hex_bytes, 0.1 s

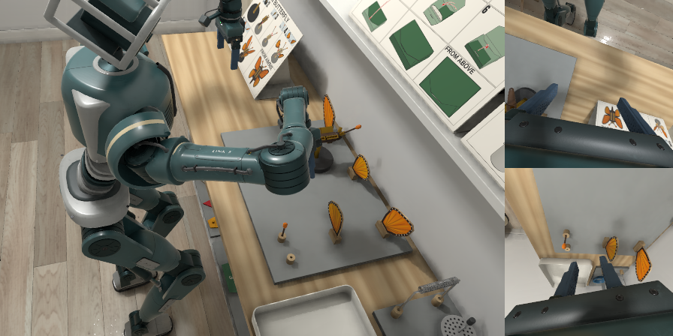R 217 810 737, 25 87 -42, 81 6 59, 40. L -6 723 1147, 0 100 0, -38 0 92, 110. Base. Camera 1003, 7 73 68, 99 -10 0

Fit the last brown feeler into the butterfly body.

7C47239018787488E4A3D800800800800800800000800800800
